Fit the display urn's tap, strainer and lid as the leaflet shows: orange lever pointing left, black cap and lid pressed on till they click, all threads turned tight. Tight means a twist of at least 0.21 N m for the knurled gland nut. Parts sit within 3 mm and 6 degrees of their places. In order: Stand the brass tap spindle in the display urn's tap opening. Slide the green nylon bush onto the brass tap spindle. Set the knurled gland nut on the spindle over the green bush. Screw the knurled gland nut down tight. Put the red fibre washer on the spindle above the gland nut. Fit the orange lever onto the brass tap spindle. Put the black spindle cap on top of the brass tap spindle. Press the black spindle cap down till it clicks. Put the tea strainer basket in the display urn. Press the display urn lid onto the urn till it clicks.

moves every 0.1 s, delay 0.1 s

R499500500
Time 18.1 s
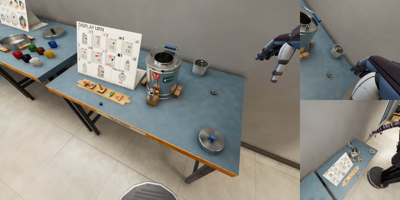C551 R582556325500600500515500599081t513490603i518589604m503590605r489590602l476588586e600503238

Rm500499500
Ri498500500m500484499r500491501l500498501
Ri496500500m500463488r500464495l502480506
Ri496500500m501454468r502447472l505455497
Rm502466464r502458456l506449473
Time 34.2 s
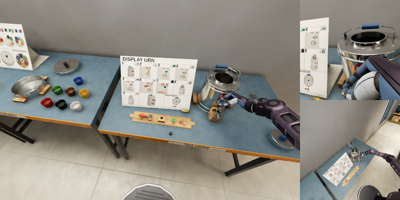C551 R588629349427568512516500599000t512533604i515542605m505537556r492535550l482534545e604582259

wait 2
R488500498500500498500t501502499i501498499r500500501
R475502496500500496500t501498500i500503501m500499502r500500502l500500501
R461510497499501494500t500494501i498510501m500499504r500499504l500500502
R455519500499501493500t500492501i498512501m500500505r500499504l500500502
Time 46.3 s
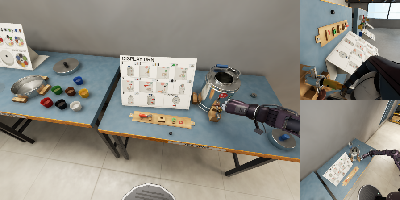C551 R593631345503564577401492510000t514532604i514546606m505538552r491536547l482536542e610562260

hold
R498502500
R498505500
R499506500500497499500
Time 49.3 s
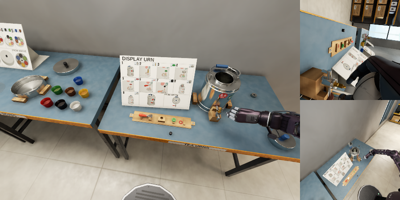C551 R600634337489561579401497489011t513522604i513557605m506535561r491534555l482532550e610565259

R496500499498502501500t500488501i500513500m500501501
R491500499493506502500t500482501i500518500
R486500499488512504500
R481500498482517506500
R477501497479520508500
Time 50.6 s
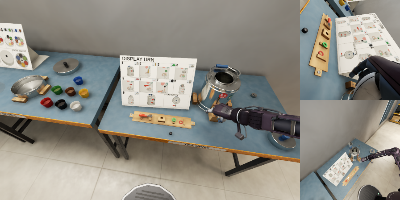C551 R577639335504596529428483567039t513504605i513574605m506536562r491534556l482532550e609555262

R475507500491528513500
R475508500492529514500
R476509501494529514500
R477510501497529515500
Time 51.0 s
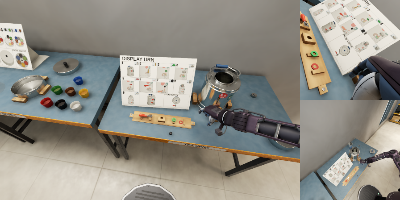C551 R566642334494599515463484592039t513504605i513574605m506536562r491534556l482532550e609565261

R477510502499529516500e491533495
R477510502500529516500
R477510502500528516500
R477512502501528517500
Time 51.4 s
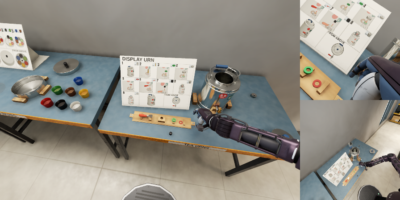C551 R557647335479596517506484599039t513504605i513574605m506536562r491534556l482532550e605579259

R477512502503528518500
R478512502505528518500
R478512502506527519500e476535495
R479512502506526519500e475533495
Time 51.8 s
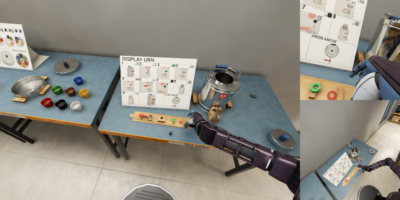C551 R548651337465589531547488587039t513504605i513574605m506536562r491534556l482532550e598593258

R480512502506524518500e473531494
R483510501506521515500e475527494
R487507501505515511500
R492504500503510507500
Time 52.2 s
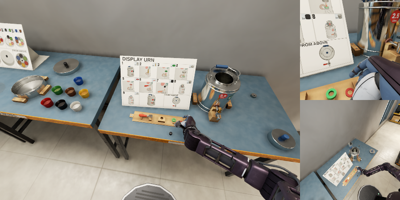C551 R540656338459575551575497566039t513504605i513574605m506536562r491534556l482532550e587606255

R496502500
hold
hold
hold
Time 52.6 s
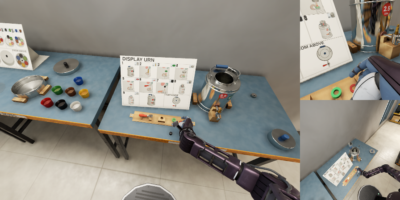C551 R538657338459571557581500559039t513504605i513574605m506536562r491534556l482532550e584609255

R494506506t500502500i500495500
R491512511500500499500
R489514513t500502500i500496500
R491512511t500502500i500495500
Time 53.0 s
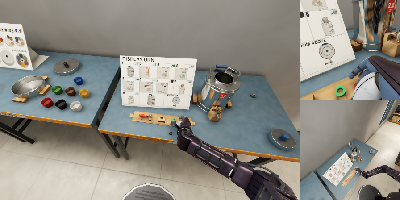C551 R536660341459572556581500559035t513505605i513570605m506536562r491534556l482532550e581610256

R494507506i500495500
R498503502t500497500i500495500
Ri500495500
Ri500495500
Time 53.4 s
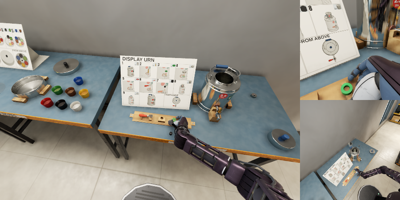C551 R535663344459572556581500559033t513505605i513564605m506536562r491534556l482532550e577612258

Rt500498500i500495500
Ri500495500
Rt500498500i500495500
Rt500498500i500495500
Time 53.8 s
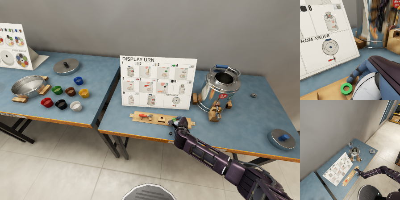C551 R535663344459572556581500559032t513503605i513558606m506536562r491534556l482532550e577612258

Ri500494500
Rt500497500i500496500
Rt500503500i501495498r500500499
Rt500505500i501494498m500500498r500500498l501501498
Rt500506500m500500497r500500497
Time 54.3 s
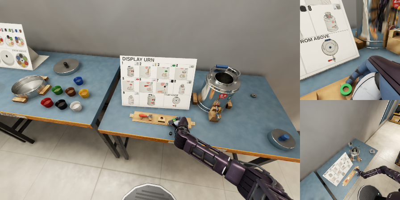C551 R535662344459572557581500559032t513500605i513554606m506536562r491534555l482532550e577612258

Rl501500498
Rt500503500i501494499m500500497r500500498l500500498
Rt500503500m500500497r500500498
Ri501494499
Ri501495499
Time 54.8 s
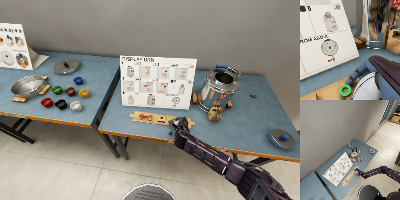C551 R535662344460572557581500558024t513508605i513552605m506537557r492533552l482533546e577612258

R497499499t500499499i500505500m500500501r500500501l500500501
Rt500497500i499517501m500501503r500500502l501499502
Rt499496500i499522500m500501504l501499502
R501497498m499500504r500500502l500499502
R505491494r500500502
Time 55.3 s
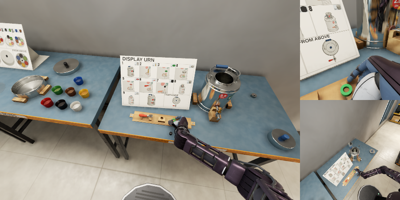C551 R534662344459572556581500559034t513506605i513567606m506537560r492533553l482532548e577612258

R507487490l500500501
R507486489m500500501
R505489491e512493496
R503494495l500501501
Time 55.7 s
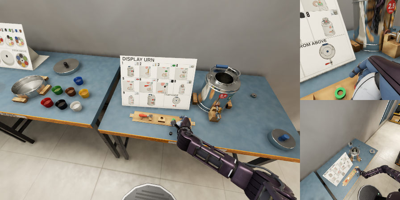C551 R537658340459572556581500559039t512504605i512574605m505537562r492533555l482532549e582610256

hold
hold
hold
hold
R494507504t500503500i500496500
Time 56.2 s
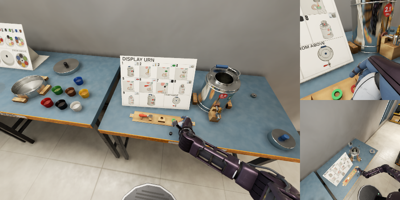C551 R538657339459572556581500559039t512504605i512575605m505537563r492533555l482533550e584609255

R490513508
R489515510i500496500
R492512509t500502500i500495500
R495507505t500502500i500495500
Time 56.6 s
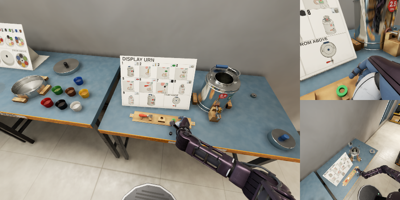C551 R535661342459572556581500559034t512507605i513571605m505537563r492533555l482533550e579611257

Rt500502500i500495500
R499500500t500503500i500495500
Rt500503500i500495500
Rt500504500i500495500
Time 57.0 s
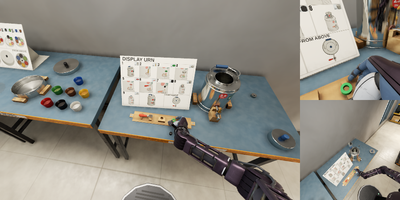C551 R534663343459572556581500559029t512509605i513565605m505537563r492533555l482533550e577612258

Rt500504500i500494500
Rt500504500i500494500
Rt500505500i500494500
Rt500505500i500499500
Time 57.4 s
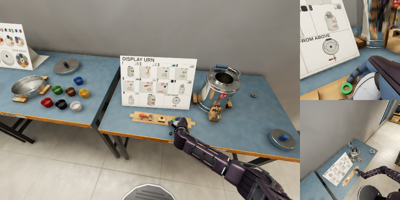C551 R534663343459572556581500559021t512513605i513558606m505537563r492533555l482533550e577612258

Rt500506500
Rt500506500
Rt500506500
Rt500506500
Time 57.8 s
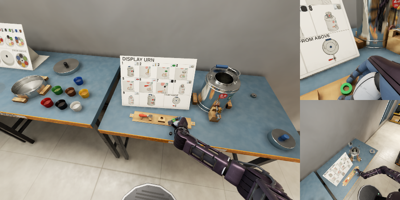C551 R534663343459572556581500559015t512520605i513558606m505537563r492533555l482533550e577612258

Rt500506500
Rt500506500
hold
R499495500t500504498i500493498m500500499
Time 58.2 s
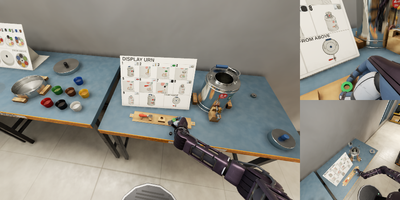C551 R534663343459572556581500559009t513526605i513558606m505537563r492533555l482533550e577612258

R500489500t500505498i501491498m500500497r500500498l501500498
R503485499500499500500t500506498i501490498
R507484498500497500500i501493499m500500497r500500497l501500498
R518480497500494500500m500500497l500500498e527482497
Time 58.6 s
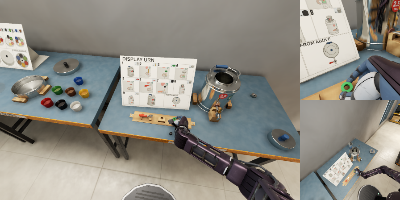C551 R535659343459572556581500559008t512526605i513556605m505537560r492533554l482533549e579611258

R530475496500491500500r500500498l500500498e538472493
R540470494500489500500t501508498m500500497r500501498e545464488
R543467492500488500500
R545465492500487500500t501507498l500501499
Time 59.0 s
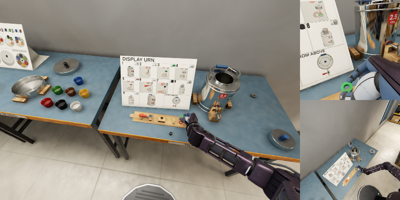C551 R545650341453572551574500568008t512526605i513556606m505537557r492533551l482533546e592601255

R544466493500486500500
R545467495499485500500
R546469496499485500500
R542476500500487500500
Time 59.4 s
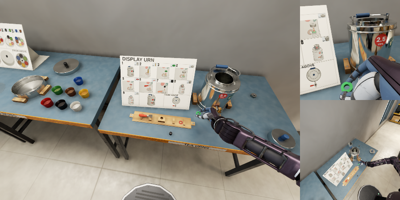C551 R563636338444572541559500581007t512527605i513556606m505537556r492534550l482534546e608583248

R534484503500490500500
R527490505500492500500
R525493507500493500500
R523498509500494500500
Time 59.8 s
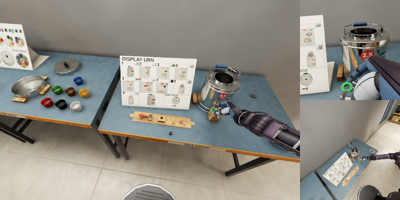C551 R578629339438572532546500589007t512527605i513556606m505537556r492534550l482534546e613568247

R522502512500495500500e494470531
R522504514500495500500
R519506512499494500500
R516510509500495499500
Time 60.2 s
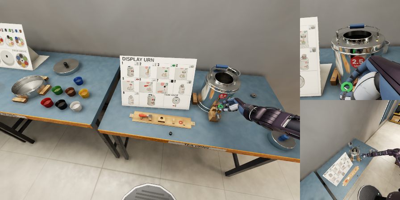C551 R588629343436571527539500592007t512527605i513556606m505537556r492534550l482534546e611557258

R510514506500497499500e493513512
R504513502
hold
R499500499
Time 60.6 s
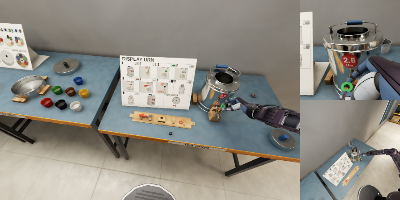C551 R593633346435572524534500594007t512527605i513556606m505537556r492534550l482534546e608559264

hold
hold
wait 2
R499505499
R499511499e498512500
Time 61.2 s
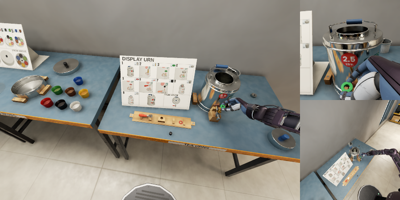C551 R593634346435572524534500594007t512527605i513556606m505537556r492534550l482534546e608559264

R498514499e497514501
R499513499e497513501
R499512499
R499511499
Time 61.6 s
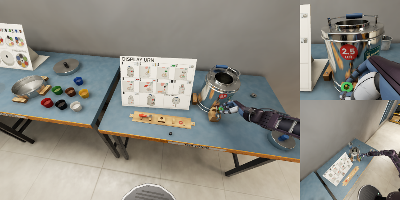C551 R593640346435572524534500594007t513527605i513556606m505537556r492534550l482534546e607564265

R498510500
R499509499
R499506499
hold
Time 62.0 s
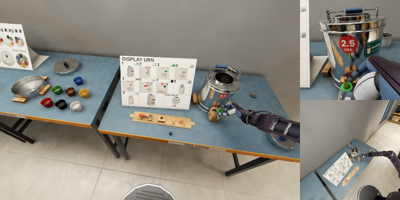C551 R593644346435572524534500594007t513527605i513556606m505537556r492534550l482534546e606568266

hold
Rt499505499i501494499r500501499
R499500499t499502500i500498500r500501500
Rt500499500i500501500r500499500
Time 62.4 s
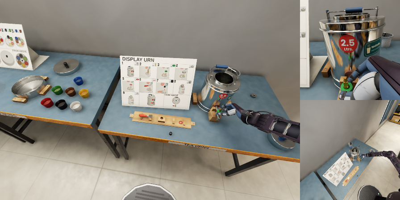C551 R593644346435572524534500594008t514526605i513556606m505537556r492535550l482534545e605568266

R500499499t500497500i500503500r500499500
R505493498t500495500i500505500
R510487495t499489499i500509499m500499502r500500502l500500501
R511482490t499491499i500505499m500500505r500500503l500500502
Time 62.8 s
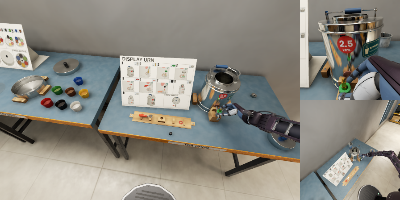C551 R595642345435572524534500594014t514522605i513561606m505537556r492534550l482534545e606567265

R509482485i500501500m500500505r500500503l500500502
R506483483i500499500m500500504r500500503e512489479
R503487484l500500501e510492480
R501492489t500500501r500500502l500500501
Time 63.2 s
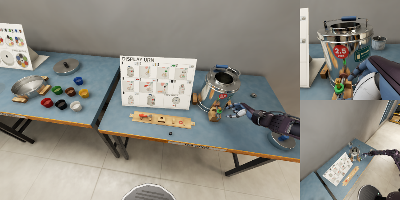C551 R598636340435572524535500594023t513515604i513564605m505536561r492534554l482534548e610562259

Rm500500501l501499502
hold
Rl500500501
Rl500500501
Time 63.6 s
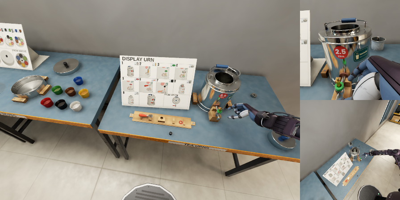C551 R598634338435572524534500594023t513515605i513564605m505536562r492534555l482533550e611560256

Ri500501501
Rt500494501i501507502m500501510
Rt500485501i504516501m499508527
Rt500479499i506518499m499532539
Rt500482497i505517497m500550530
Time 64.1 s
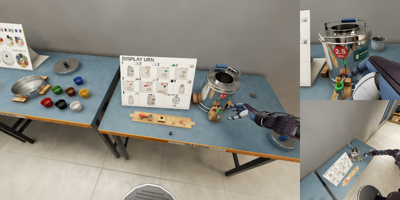C551 R598634338435572524534500594041t513504606i515576607m504540583r492534555l482533550e611560256

Ri504510498m501538514
Rm501524502
Ri501501500
Rt500499500
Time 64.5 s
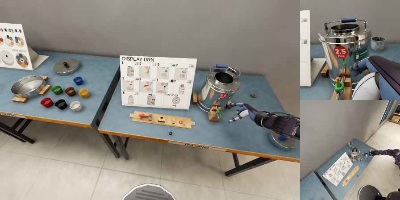C551 R598634338435572524534500594081t513490603i520588605m505587606r492534555l482533550e611560256

hold
hold
hold
R499491500t500511501i500493501m500489499
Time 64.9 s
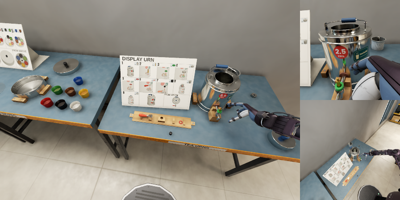C551 R598634338435572524534500594081t513489603i520589604m505589606r492534555l482533550e611560256

R500483500
R499480499t500507501i500494501m500496500e504490492
R499483499t500502500i500495500m500498500e503492493
R499489499t500504500i500498500m500497500l500500499e502495494
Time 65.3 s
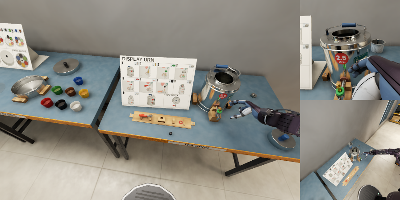C551 R599629338435572524534500594069t513499605i520582606m505581605r492534555l482533550e612557254

Rt500501500i500498500m500498500l500499500e501500497
Rt500504500i500499500m500498500l500500499
Rt500499500m501500500l500500501
Rl501500500
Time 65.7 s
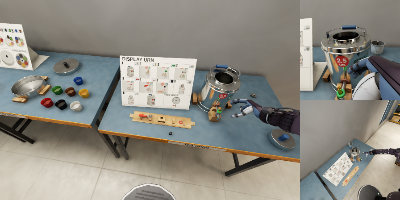C551 R599627338435572524534500594063t513503605i520578606m505578605r492534555l482533550e613556253

Rm500501500l500500501 B502498500
B506492500
B513484500
B521475500
Rl500500499 B528466500
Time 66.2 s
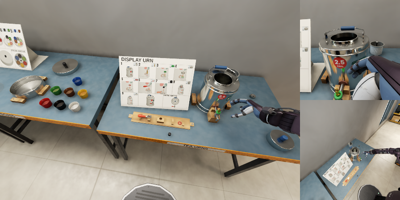C551 R599627338435572524534500594065t513501605i520578606m505578605r492534555l482533551e614557254

B533460500
B537455500
B541450500
B542448500
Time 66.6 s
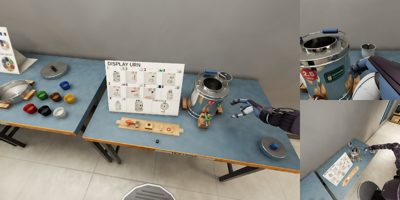C551 R599627338435572524534500594065t513501605i520578606m505578605r492534555l482533550e613557253

R499500501 B543448500
B543448500
B542449500
B539453500
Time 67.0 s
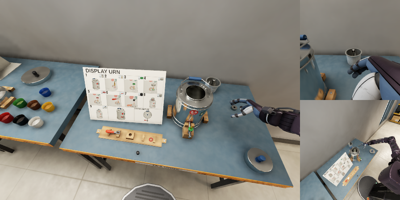C551 R599627338435572524534500594065t513501605i520578606m505578605r492534555l482533550e613556253

B534458500
B529465500
B524471500
B517480500
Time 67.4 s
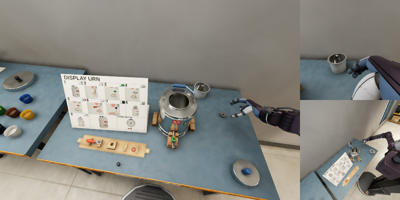C551 R598627338435572524534500594065t513501605i520578606m505578605r492534555l482533550e612556252

B510488500
hold
hold
hold
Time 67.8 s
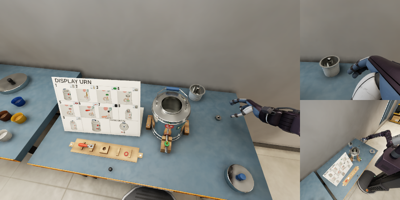C551 R598627338435572524534500594065t513501605i520578606m505578605r492534555l482533550e612556252

hold
hold
hold
hold
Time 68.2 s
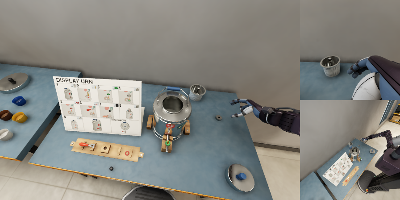C551 R599627338435572524534500594065t513501605i520578606m505578605r492534555l482533550e613556253

hold
R499505502499499494500
R499513506497497488500
R498523511495495481500
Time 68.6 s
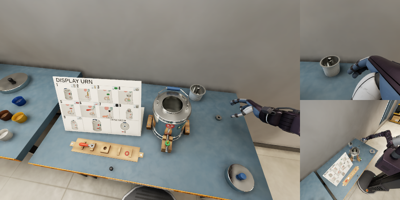C551 R599628338437574523534500594065t513501605i520578606m505578605r492534555l482533550e613556254

R498530513494494476500
R499533515493493473500
R498534515493493472500
R498527512494495476500
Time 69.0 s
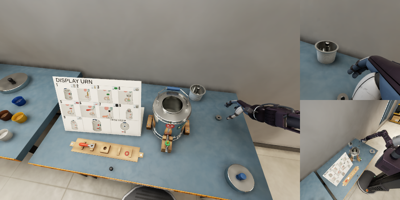C551 R599640343461591512526498597065t513501605i520578606m505578605r492534555l482533550e607556266

R498521508495496482500
R499516507497497485500
R499516506497497487500
R499515506497497488500
